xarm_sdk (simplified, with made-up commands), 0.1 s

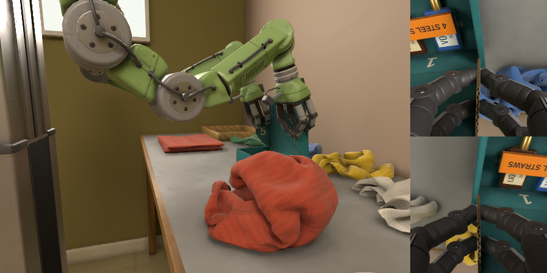R 601 -104 153, 38 5 -93, -17 98 -2, 0, tips 19 -6 146, 18 7 146, -18 6 146, -18 -6 145. L 600 100 152, 38 -4 -92, 15 99 1, 0, tips 18 6 146, 18 -7 146, -18 -7 146, -18 5 146. Base. Camera 148 -660 241, 30 94 -16, 95 -30 0
right.set_servo_cartesian([601.1, -104.4, 153.1, -178.8, 22.2, -169.6])
right.set_gripper_position(0)
right.move_thumb(18.6, -5.7, 145.6)
right.move_index(18.4, 6.6, 145.6)
right.move_middle(-18.4, 6.1, 145.6)
right.move_ring(-18.4, -6.3, 145.4)
left.set_servo_cartesian([599.7, 100.2, 152.1, 179.1, 22.4, 171.1])
left.set_gripper_position(0)
left.move_thumb(18.3, 5.6, 146.0)
left.move_index(18.4, -6.6, 146.2)
left.move_middle(-18.4, -7.0, 145.9)
left.move_ring(-18.4, 5.4, 146.0)
base.move(0.0, 0.0, 0.0)

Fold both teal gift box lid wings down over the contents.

right.set_servo_cartesian([594.1, -98.1, 150.0, -180.4, 25.7, -181.7])
right.move_thumb(18.5, 18.6, 130.3)
right.move_index(18.4, -28.1, 121.7)
right.move_middle(-18.4, -29.8, 121.3)
right.move_ring(-18.4, 27.5, 121.7)
left.set_servo_cartesian([594.1, 96.1, 149.5, 180.7, 25.9, 182.2])
left.move_thumb(18.3, -19.4, 129.9)
left.move_index(18.4, 29.7, 120.8)
left.move_middle(-18.4, 27.7, 122.5)
left.move_ring(-18.4, -29.3, 121.0)
base.move(-0.2, 0.0, 0.0)
